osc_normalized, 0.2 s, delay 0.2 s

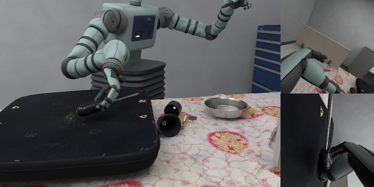R 454 -640 114, -22 -69 -68, 95 -32 1, 26, tips 13 20 104, 19 58 105, 3 60 105. L 575 72 387, -12 -95 -30, -99 12 2, 81, tips 13 10 103, 18 -89 104, 3 -89 105. Camera 983 -1083 354, -61 73 -29, 77 63 -4

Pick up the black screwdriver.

[-0.045, -0.016, -0.062, -0.010, -0.003, -0.139, 0.71, 0.000, 0.000, 0.000, 0.000, 0.000, 0.000, 0.000, 0.000, 0.000, 0.001, 0.003, 0.000, 0.000, 0.000, 0.000, -1.00, 0.000, 0.000, 0.000, 0.000, 0.000, 0.000, 0.000, 0.000, 0.000]
